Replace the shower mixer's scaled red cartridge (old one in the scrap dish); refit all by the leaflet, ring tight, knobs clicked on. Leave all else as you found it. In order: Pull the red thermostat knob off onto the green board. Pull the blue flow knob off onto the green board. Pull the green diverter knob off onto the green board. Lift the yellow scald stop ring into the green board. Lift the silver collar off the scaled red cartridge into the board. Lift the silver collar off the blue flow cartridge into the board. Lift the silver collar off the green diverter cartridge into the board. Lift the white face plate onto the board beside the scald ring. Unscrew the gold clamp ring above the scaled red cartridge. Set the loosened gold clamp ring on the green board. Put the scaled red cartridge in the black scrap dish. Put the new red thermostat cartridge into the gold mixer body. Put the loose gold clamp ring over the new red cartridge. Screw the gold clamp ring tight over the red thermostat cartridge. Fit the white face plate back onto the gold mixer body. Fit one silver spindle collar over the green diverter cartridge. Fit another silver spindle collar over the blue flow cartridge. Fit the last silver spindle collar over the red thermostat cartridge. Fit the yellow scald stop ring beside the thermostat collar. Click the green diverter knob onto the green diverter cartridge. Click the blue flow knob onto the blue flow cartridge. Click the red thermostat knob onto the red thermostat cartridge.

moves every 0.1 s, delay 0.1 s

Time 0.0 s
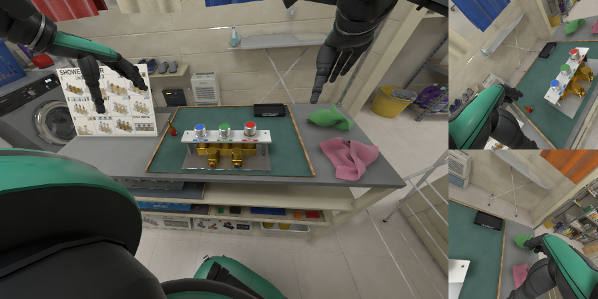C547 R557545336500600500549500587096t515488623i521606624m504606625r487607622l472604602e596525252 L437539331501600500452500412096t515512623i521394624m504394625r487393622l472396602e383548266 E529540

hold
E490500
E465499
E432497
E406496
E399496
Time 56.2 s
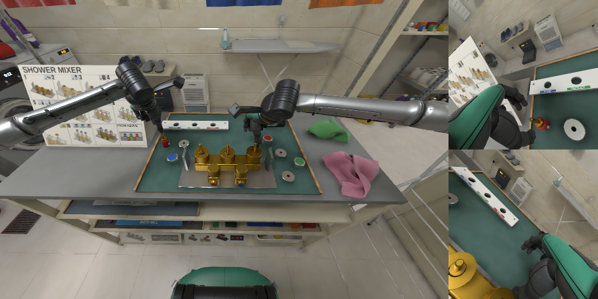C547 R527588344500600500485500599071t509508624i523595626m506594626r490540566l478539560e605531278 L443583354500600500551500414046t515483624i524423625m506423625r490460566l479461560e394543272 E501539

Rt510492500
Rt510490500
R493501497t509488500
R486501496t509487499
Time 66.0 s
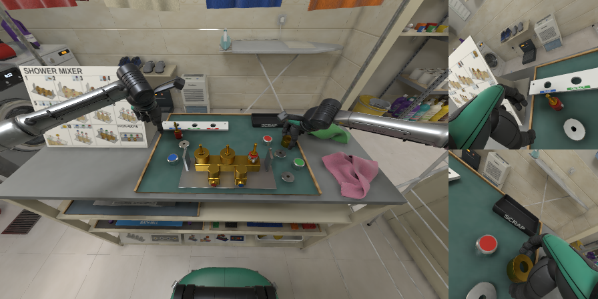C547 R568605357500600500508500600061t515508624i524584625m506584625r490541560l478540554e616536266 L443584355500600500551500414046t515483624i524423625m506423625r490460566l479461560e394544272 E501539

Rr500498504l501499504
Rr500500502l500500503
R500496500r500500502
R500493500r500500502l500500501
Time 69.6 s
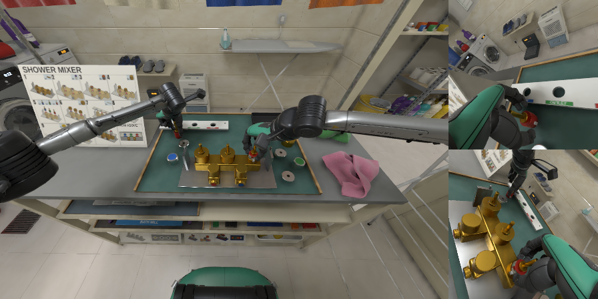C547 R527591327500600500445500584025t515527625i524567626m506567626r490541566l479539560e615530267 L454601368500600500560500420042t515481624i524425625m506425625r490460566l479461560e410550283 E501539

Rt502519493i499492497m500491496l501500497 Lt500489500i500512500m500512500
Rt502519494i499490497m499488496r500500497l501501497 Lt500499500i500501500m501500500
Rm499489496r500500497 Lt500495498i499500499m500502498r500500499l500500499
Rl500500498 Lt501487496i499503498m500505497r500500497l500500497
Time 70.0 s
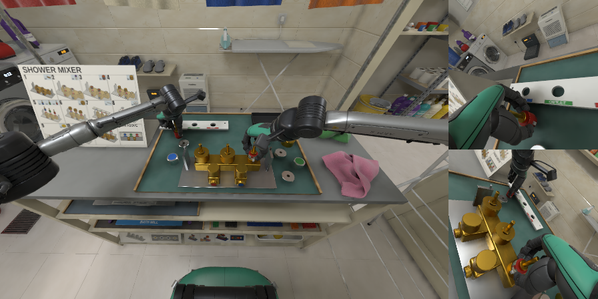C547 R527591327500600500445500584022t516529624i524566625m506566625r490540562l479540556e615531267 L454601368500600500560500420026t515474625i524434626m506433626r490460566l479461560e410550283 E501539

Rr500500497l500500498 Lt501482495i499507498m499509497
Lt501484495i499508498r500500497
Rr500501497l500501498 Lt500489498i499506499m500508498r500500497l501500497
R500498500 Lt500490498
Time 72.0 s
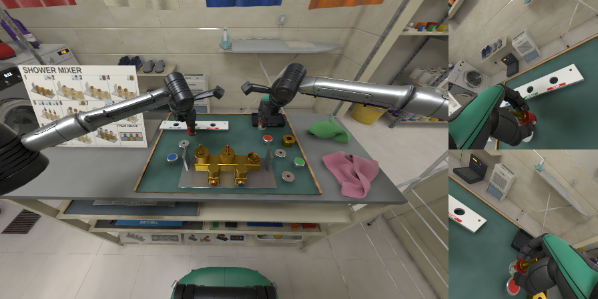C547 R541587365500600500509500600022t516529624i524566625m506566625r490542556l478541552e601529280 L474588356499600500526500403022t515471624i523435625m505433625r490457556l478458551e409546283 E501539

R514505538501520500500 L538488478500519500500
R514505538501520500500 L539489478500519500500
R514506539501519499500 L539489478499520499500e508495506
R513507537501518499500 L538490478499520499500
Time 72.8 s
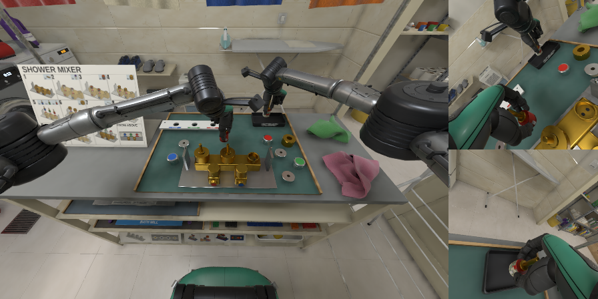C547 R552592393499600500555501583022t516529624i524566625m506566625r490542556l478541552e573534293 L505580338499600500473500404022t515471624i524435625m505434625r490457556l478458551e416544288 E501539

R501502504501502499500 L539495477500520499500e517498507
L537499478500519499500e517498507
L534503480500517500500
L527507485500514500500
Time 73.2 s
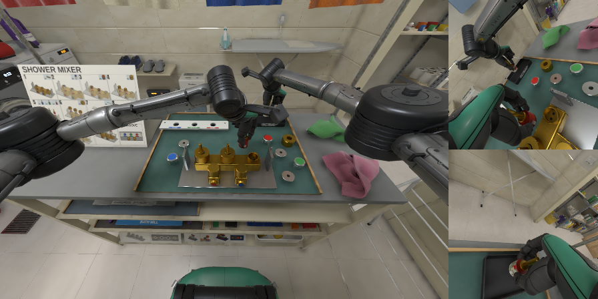C547 R552593395500600501558500581022t516529624i524566625m506566625r490542556l478541552e567536294 L520579330500600500448500415022t515471624i524435625m505434625r490457556l478458551e423544291 E501539

R500499500501500500500 L519507490500510500500
L509506494500506499500
L503502497
hold
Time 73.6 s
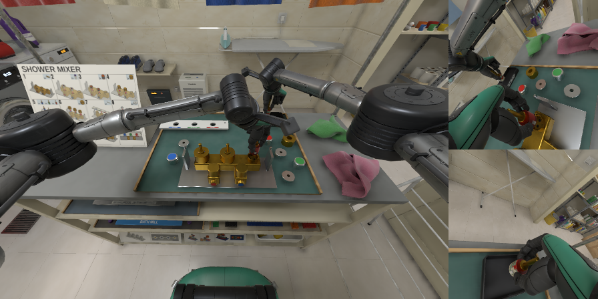C547 R552593395500600501558499581022t516529624i524566625m506566625r490542556l478541552e568536294 L527581326500600500437500422022t515471624i524435625m505434625r490457556l478458551e427545292 E501539

hold
hold
R499504500 L500502498499502500500
R499509500 L500505496499504499500
R498512500 L499509496499503499500t500484495i499507498
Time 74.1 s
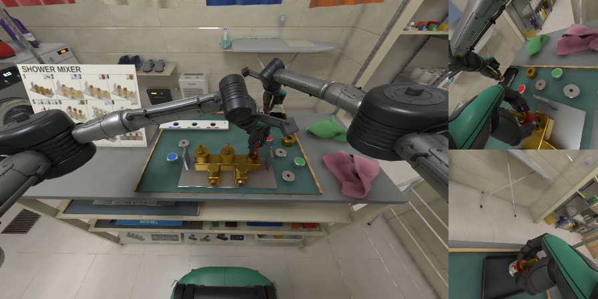C547 R552594395500600501558499581022t516529624i524566625m506566625r490542556l478541552e568536294 L527581326500600500437500423022t515471624i524435625m505434625r490457556l478458551e427546292 E501539

R498512501t501514496i498492498m500492497r500501500l500501499 L499512498
R498512501t500505499i499497499m500497499l500501500 L500512499
R499511500t500499500i500501500m500501500r500499500l500500501 L500511500
R500506500t500499500i501501500r500499500l500499501 L500510500
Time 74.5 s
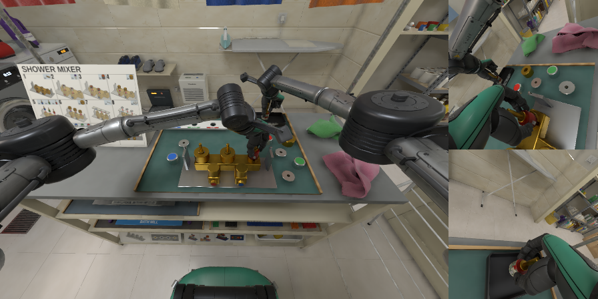C547 R551599395500600501558499582023t515528624i523566625m506566625r490543556l478542551e566538294 L527586325501600499435500424022t515471624i524435625m505434625r490457556l478458551e426548291 E501539

Rt500499500i501502500m500502500 L500512499
Rt500498500i500503500m500502500 L500510498
Rt500494500i500506500m500506500r500500501l501500501
Rt500493500m500506500r500499502l501499504
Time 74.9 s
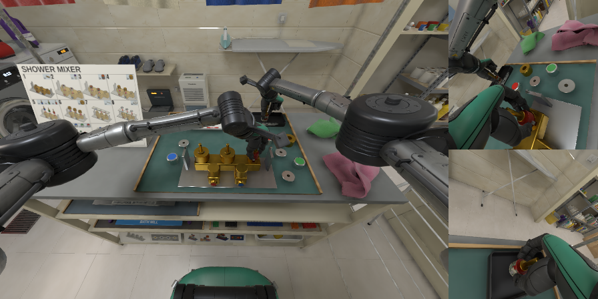C547 R551601395500600501558499581027t515526624i524569625m506568625r490542556l478541552e565539294 L527589325501600499435500424022t514471623i524435625m505433625r490457556l478458551e426550290 E501539

Rr500499506
Rr500499504l500499502
R500498500r500500503l500500502 Lt501492498i499504499m500506498
R500495500r500500502 Lt501500500i500501500m500501500
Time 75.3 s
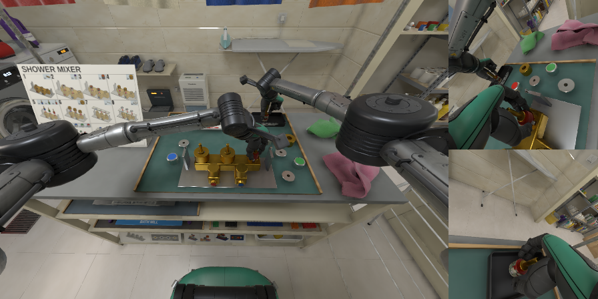C547 R551601395500600501558499581039t515520624i524574625m506574625r490540561l478540556e565539294 L527589325501600499435500424022t514471623i524435625m505433625r490457556l478458551e426550290 E501539

R499489499r500500502l500500503 Lt500501500i500499500m500499500
R500482499r500500502 Lt500501500i500498500m500498500
R503480494500497500500t500494500i499506500m500506500r500500502 Lt500502500i500498500m500498500
R509484483499493500500t500490500i499511500m500510500r500500502l501500501 Lt500503500i500497500m500498500
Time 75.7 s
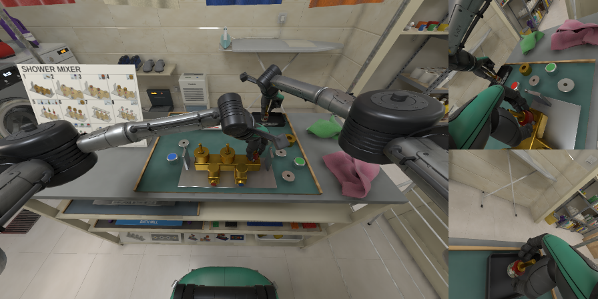C547 R551598395500600502558499582040t515519624i524574625m506574625r490540563l478540558e566537294 L527590325501600499435500424025t514473624i524434625m505431625r490457556l478458551e426550290 E501539

R515490470499488500500r500500502 L500497500t500509500i500491500m500492500r500502504l500501503
R520495458499484500500 L500495500t500509501i500491500m501492500r500501503
R523498451499482501500l500499501 L500490500m501495500r500502507l501502506
R523501447499481501500 L500485500r500500504l500501504
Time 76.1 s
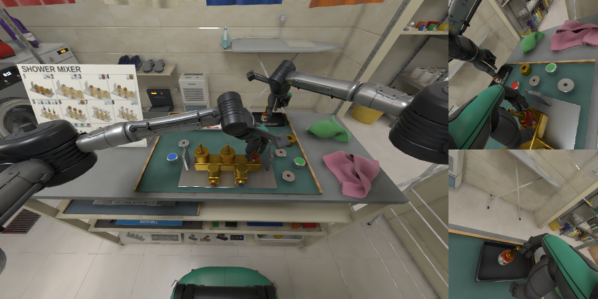C547 R555592387500600501548499588058t515510624i523584625m506583625r490540566l479540559e587532288 L527589325501600499435500424037t514478624i524428625m505425626r490458558l478459552e426550290 E501539

R523503448498481500500e554495460 L499478502500498500500t501504500i500497500m500498500r500500504l500500503
R522506451498481500500e545497460 L496474505500496500500t501509500i500491500m500492500r500500502l500500502
R518507460498484501500 L487473514500493501500t501513500i500487500m500488500r500500502
R513511470499487501500 L475476525500490501500t500511500
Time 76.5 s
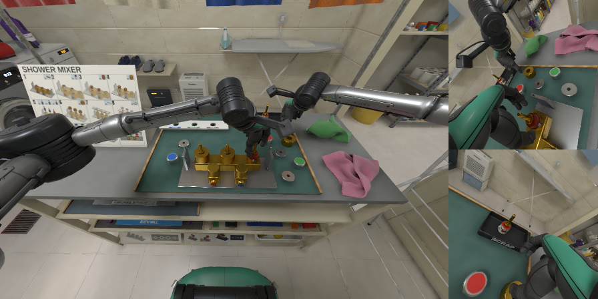C547 R565593365500600501521499598060t515509624i523584625m506584625r490540566l478539560e610531273 L526581326501600499437500423051t515486625i524420625m506420626r490458563l478460557e426546291 E501539

R508509482499492500500 L465484534500488500500r500501501l500500501e484488496
R503506492499496500500l501500500 L460493539500487500500r500501501
L459502541500487500500
R500501499 L459508541500487501500r500501501l501501501
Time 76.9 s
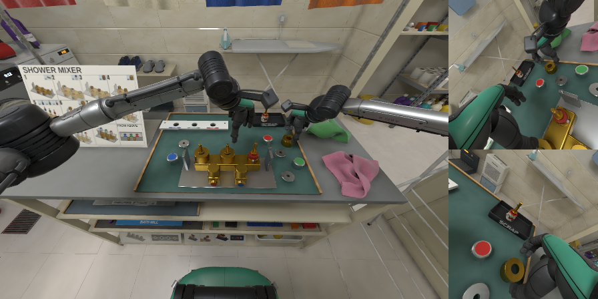C547 R569596357500600500509500600060t515509624i523584625m506584625r490540566l478539560e617532265 L516575336501600499447500415071t515496625i524410625m506410626r490459565l478460558e420542290 E501539

L460511541500488501500
L461513540501488501500r500500501
R500499500 L460516539501487500500
L460518539501487500500e495503497
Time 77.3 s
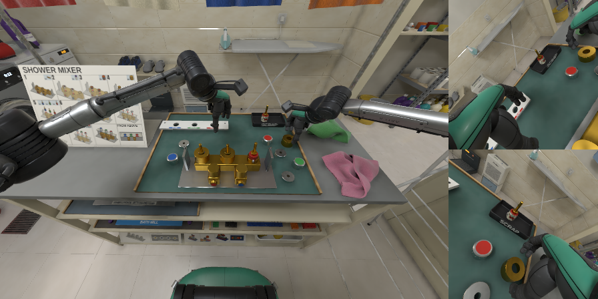C547 R569597356500600500508500600060t515509624i523584625m506584625r490540566l479539560e617532264 L498579355500600499465499406072t515497625i524410625m506410626r490460566l479461560e416544288 E501539

L461520539501487500500e498502499
L462521538501488501500
L464523536501488501500
L466523534501488501500
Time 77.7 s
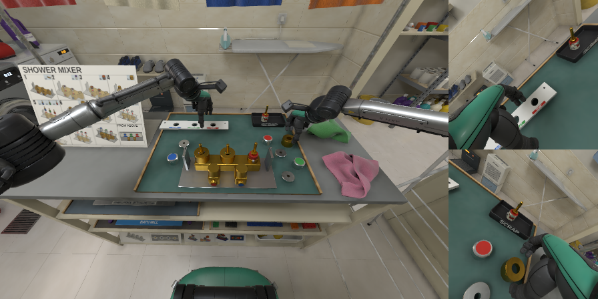C547 R569597357500600500508500600060t515509624i523584625m506584625r490540566l479539560e617532265 L482587370500600499482499402072t515497625i524410625m506410626r490460566l479461560e415545287 E501539

L471521529501489500500
L478518522501492500500
L487513513501495500500
L495506505
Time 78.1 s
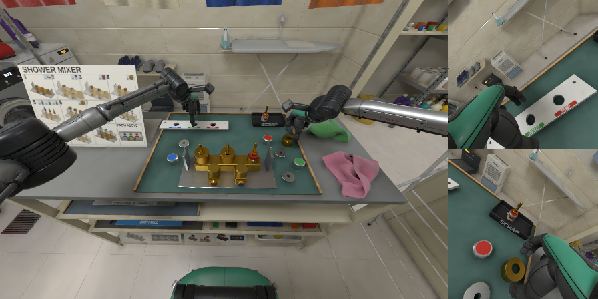C547 R569597357500600500508500600060t515509624i523584625m506584625r490540566l479539560e617532264 L470595382500600499496499400072t515497625i524410625m506410626r490460566l479461560e419548288 E501539

L499501501
hold
hold
R500507500
R499515500t500504500i500497500m500497500
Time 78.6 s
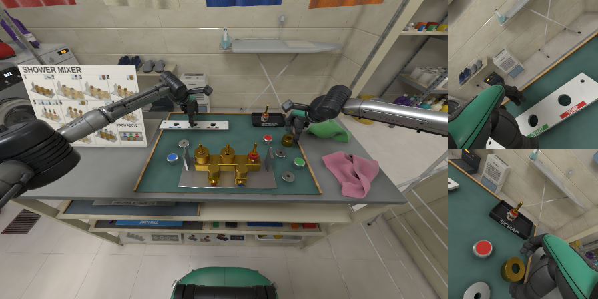C547 R569597357500600500508500600060t515509624i523584625m506584625r490540566l479539560e617532265 L469597384500600500498500400072t515497625i524410625m506410626r490460566l479461560e419548288 E501539

R499519500t500506500i500495500m500495500
R499517500i500495500
R500510500t500505500i500495500m500495500
Rt500504500i500495500m500495500
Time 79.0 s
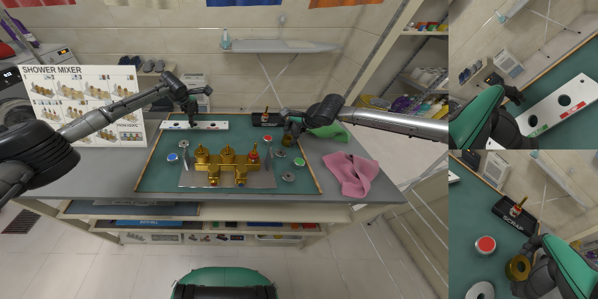C547 R569603357500600500508501600051t515514624i523580625m506580625r490540566l479539560e616534265 L469597384500600500498500400072t515497625i524410625m506410626r490460566l479461560e419548288 E501539

Rt500504500m500495500
Rt500499500i500496500m500495500
R500500499t500501500i501500500m500499500
R500499499t501514498i500494499m500494498r500500498l500500498
R500498499t502528494i499489498m500489496r500500497l500500497
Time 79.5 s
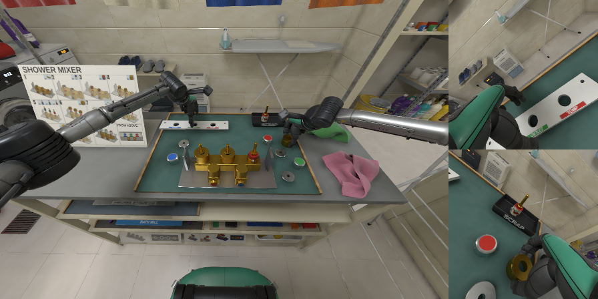C547 R569604357500600500508500600045t515515624i524576625m506575626r490540566l479539560e616534266 L469597384500600500498500400072t515497625i524410625m506410626r490460566l479461560e419548288 E501539

R500494500t503534490i498484497m500484495l501500497
R500490500i498484497m500484495r500500497l501501497
R497487498500498499500t502533490i498481496m500482494r500500497
R493484495500495499500l500500498
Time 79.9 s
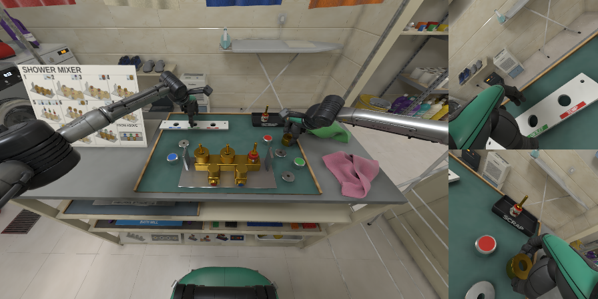C547 R569603357500600500508500600041t516519624i524576625m506575625r490540563l479539557e616534265 L469597384500600500498500400072t515497625i524410625m506410626r490460566l479461560e419548288 E501539

R487479491500491500500r500500497l500500498
R480475486500486500500
R475473481500483500500i498482496r500501497l500501498
R471471479500482500500
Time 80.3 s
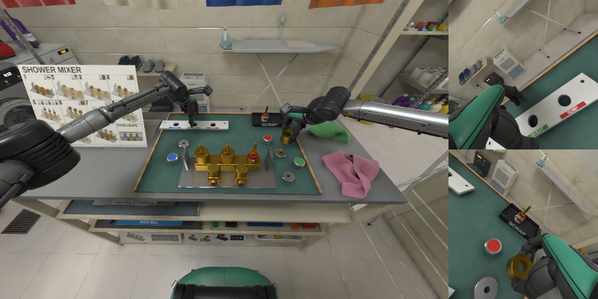C547 R564595353500600500497500600040t515519624i524575625m506574625r490540560l479540554e617532263 L469597384500600500498500400072t515497625i524410625m506410626r490460566l479461560e419548288 E501539

R470471478500481501500
R469471478500480501500r500501498l500501498
R469473477499481500500
R469473477499481500500e498488501
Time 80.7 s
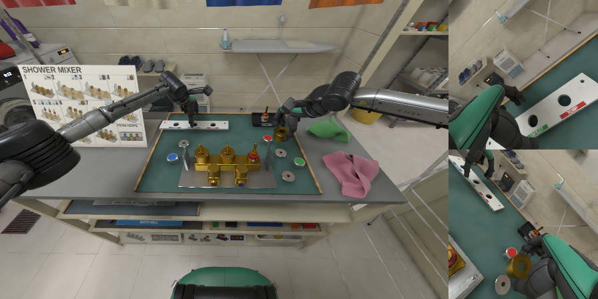C547 R552584345500600500471500596040t515519624i524575625m506574625r490541557l478541552e619529261 L469597384500600500498500400072t515497625i524410625m506410626r490460566l479461560e419548288 E501539

R468474477500481500500r499501499
R467475476500481501500
R467480476499481500500
R469483477499482500500
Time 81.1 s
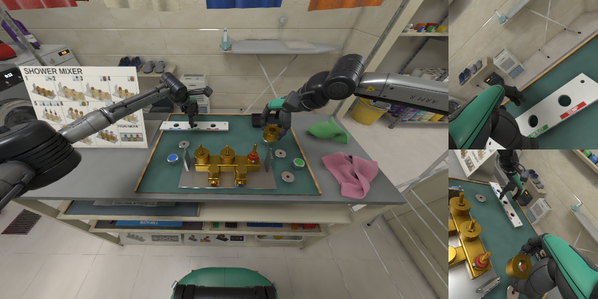C547 R539575336500600500447500585040t515519624i524575625m506574625r490542556l478541551e618526262 L469598384500600500498500400072t515497625i524410625m506410626r490460566l479461560e419549289 E501539

R473490481500485500500
R480499486500489501500
R488504491500493501500
hold
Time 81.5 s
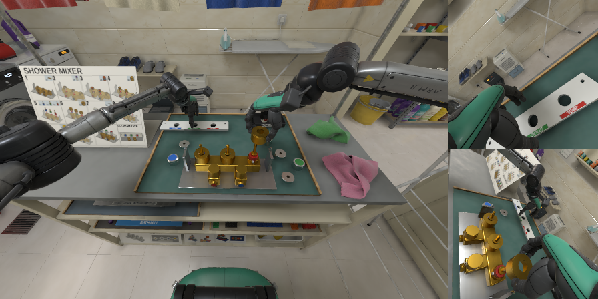C547 R529570329501600500431500573040t515519624i524575625m506574625r490542556l478541551e616524265 L469598384500600500498500400072t515497625i524410625m506410626r490460566l479461560e419549288 E501539

hold
hold
R500506500499499500500
R500514500t503534489r500501500
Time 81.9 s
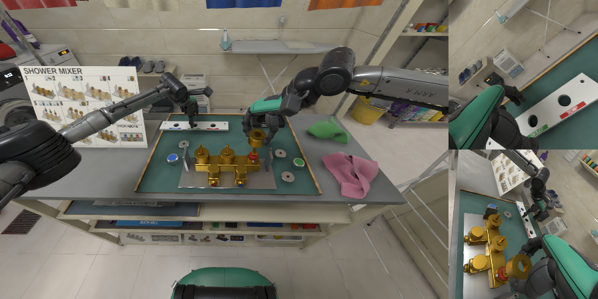C547 R527572327500600500428500569040t515519624i524575625m506574625r490542556l478541551e616525265 L469598384500600500498500400072t515497625i524410625m506410626r490460566l479461560e419549288 E501539

R500522499
R500526499
R501526499
R500522500e499505502
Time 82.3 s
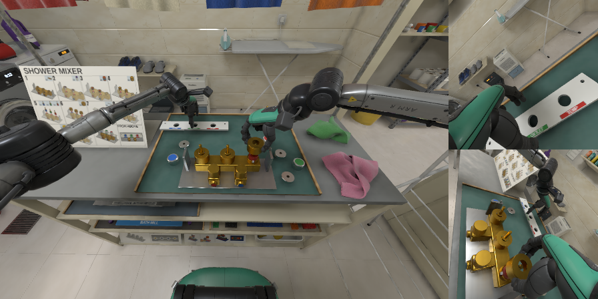C547 R527581327500600499427501569040t515519624i524575625m506574625r490543556l478541551e616528266 L469598384500600500498500400072t515497625i524410625m506410626r490460566l479461560e419549288 E501539

R500517500e500502501
R500513499
R500509499
R500509499501503500500
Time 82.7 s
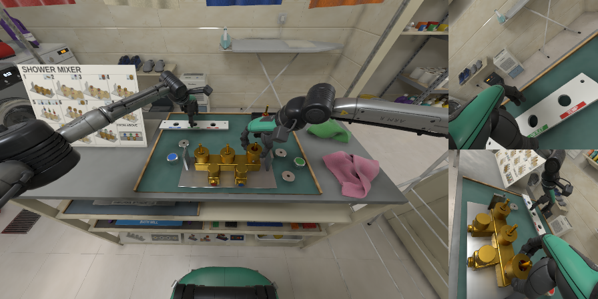C547 R527587327500600499427501569040t515519624i524575625m506574625r490543556l478541551e616529266 L469597384500600500498500400072t515497625i524410625m506410626r490460566l479461560e419548288 E501539

R500506499500517500500
R500503500500533500500e495505506
R500500500500545499500
R500500500500551499500
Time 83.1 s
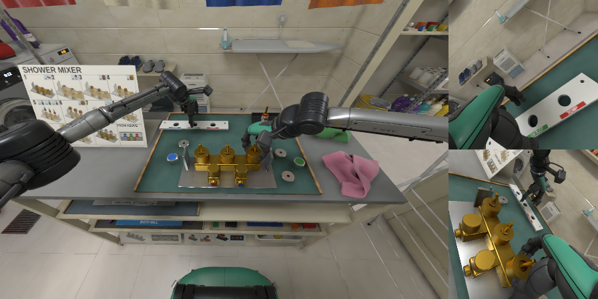C547 R527590327500600499450501587040t515519624i524575625m506574625r490543556l478541551e615530267 L469597384500600500498500400072t515497625i524410625m506410626r490460566l479461560e419548288 E501539

R500500500501553499500
R500500500501553499500
R500500501500553499500
R500500501500552499500e458502531
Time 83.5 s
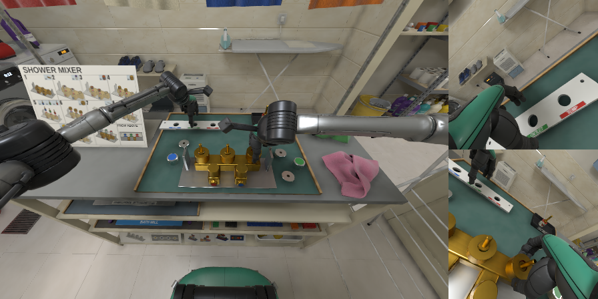C547 R527590327499600500520500598040t515519624i524574625m506574625r490543556l478541551e606532276 L469597384500600500498500400072t515497625i524410625m506410626r490460566l479461560e419548288 E501539

R500499501500538499500
R500499501500519499500t505535489m499484495
hold
R501499500500501499500
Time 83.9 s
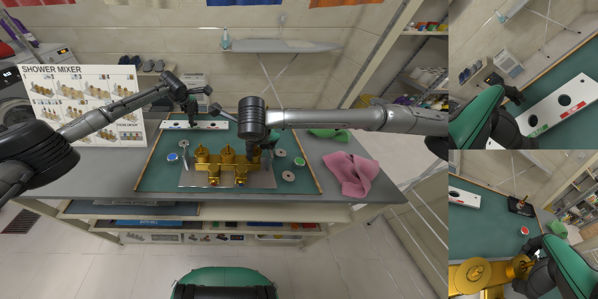C547 R527589327499600500559501581040t515518624i524574625m506574625r490543556l478541551e595532285 L469597384500600500498500400072t515497625i524410625m506410626r490460566l479461560e419548288 E501539

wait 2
R500500501t502523495i499489498m500490497
Rt501506499i500497499m500498499
Rt500499500i500501500m500501500
Rt500499500i500502500m500502500
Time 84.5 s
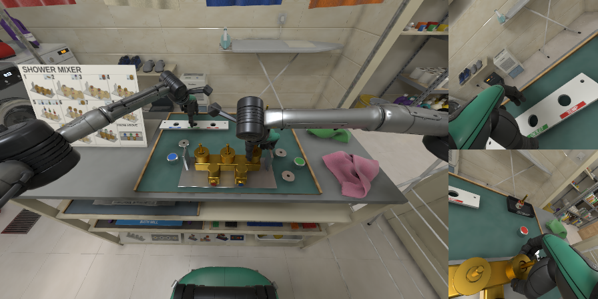C547 R527589327500600500559500581042t516517624i524575625m505574625r490543556l478541551e594532285 L469597384500600500498500400072t515497625i524410625m506410626r490460566l479461560e419548288 E501539

Rt500499500i500502500m500502500
Rt500499500i500503500m500503500
Rt500494500i500507500m500506500r500499502l500499501
Rt500489499i500511500m501511500r500500504l501497503
Rt500486499i500515500m501515500r500499504l501498505
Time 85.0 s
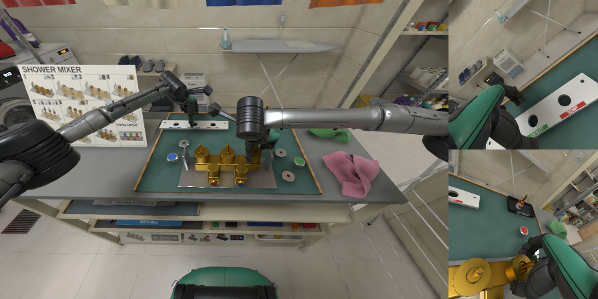C547 R527590327500600500559500581053t515512625i524580625m505580625r490542557l478541551e594532285 L469597384500600500498500400072t515497625i524410625m506410626r490460566l479461560e419548288 E501539

Rt500489500i500512500m501513500r500498506
Rr500498505l500500502
Ri500502500r500499504l500501503
hold
